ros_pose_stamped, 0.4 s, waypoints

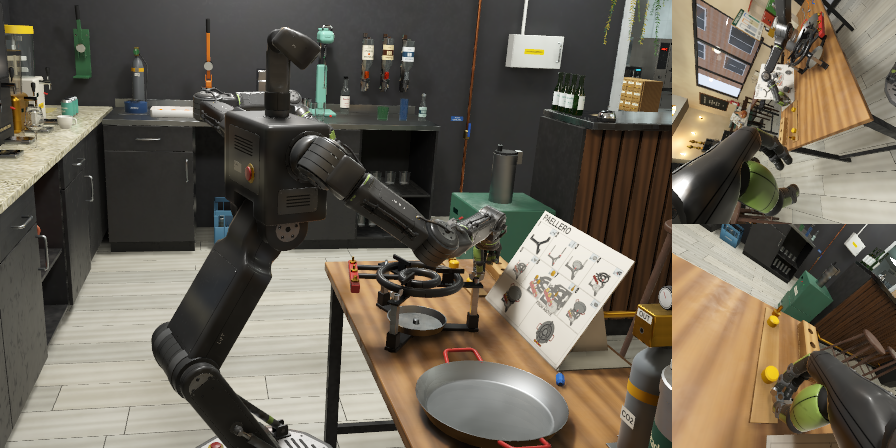R 604 -158 62, 1 0 -100, 67 74 1, 7, tips 14 36 124, 24 60 126, 6 57 124, -10 41 57, -22 41 52. L 404 429 311, 42 -3 -91, -14 98 -10, 26, tips 16 -26 125, 24 -67 125, 6 -67 125, -10 -40 66, -21 -39 60. Base. Camera -682 -1525 734, 48 83 -28, 87 -49 5
right_pose: {position: {x: 0.6040, y: -0.1580, z: 0.0624}, orientation: {x: 0.358, y: 0.934, z: 0.001, w: 0.007}}
right_gripper: {position: 0.0073}
right_thumb: {thumb_x: 0.0143, thumb_y: 0.0361, thumb_z: 0.1238}
right_index: {index_x: 0.0238, index_y: 0.0599, index_z: 0.1256}
right_middle: {middle_x: 0.0056, middle_y: 0.0570, middle_z: 0.1244}
right_ring: {ring_x: -0.0097, ring_y: 0.0412, ring_z: 0.0571}
right_little: {little_x: -0.0215, little_y: 0.0405, little_z: 0.0520}
left_pose: {position: {x: 0.4044, y: 0.4294, z: 0.3105}, orientation: {x: -0.080, y: 0.973, z: -0.034, w: 0.215}}
left_gripper: {position: 0.0264}
left_thumb: {thumb_x: 0.0155, thumb_y: -0.0260, thumb_z: 0.1246}
left_index: {index_x: 0.0237, index_y: -0.0673, index_z: 0.1254}
left_middle: {middle_x: 0.0063, middle_y: -0.0675, middle_z: 0.1250}
left_ring: {ring_x: -0.0099, ring_y: -0.0399, ring_z: 0.0658}
left_little: {little_x: -0.0211, little_y: -0.0387, little_z: 0.0599}
base: {forward: 0.0000, left: 0.0000, turn_left: 0.000}

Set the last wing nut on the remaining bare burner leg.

right_pose: {position: {x: 0.5397, y: -0.1524, z: 0.1074}, orientation: {x: 0.182, y: 0.975, z: 0.035, w: 0.120}}
right_gripper: {position: 0.0000}
right_thumb: {thumb_x: 0.0168, thumb_y: 0.0542, thumb_z: 0.1178}
right_index: {index_x: 0.0218, index_y: 0.0479, index_z: 0.1212}
right_middle: {middle_x: 0.0056, middle_y: 0.0522, middle_z: 0.1221}
right_ring: {ring_x: -0.0107, ring_y: 0.0426, ring_z: 0.0556}
right_little: {little_x: -0.0216, little_y: 0.0416, little_z: 0.0510}
left_pose: {position: {x: 0.4041, y: 0.4293, z: 0.3107}, orientation: {x: -0.080, y: 0.973, z: -0.035, w: 0.215}}
left_gripper: {position: 0.0262}
left_thumb: {thumb_x: 0.0152, thumb_y: -0.0255, thumb_z: 0.1242}
left_index: {index_x: 0.0237, index_y: -0.0677, index_z: 0.1255}
left_middle: {middle_x: 0.0063, middle_y: -0.0680, middle_z: 0.1257}
left_ring: {ring_x: -0.0100, ring_y: -0.0407, ring_z: 0.0651}
left_little: {little_x: -0.0208, little_y: -0.0386, little_z: 0.0600}
base: {forward: -0.0001, left: 0.0000, turn_left: 0.000}
